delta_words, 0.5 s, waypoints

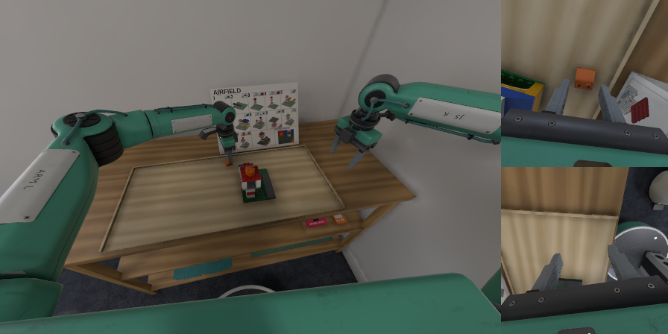R 305 379 405, -1 100 0, 41 1 -91, 70. L -101 515 557, -1 100 -1, -34 1 94, 46. Base. Camera 570, 0 73 69, 100 0 0

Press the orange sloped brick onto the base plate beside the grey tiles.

R right 3 away 1 tipaway 0 L down 2 tipaway 0 B500500500
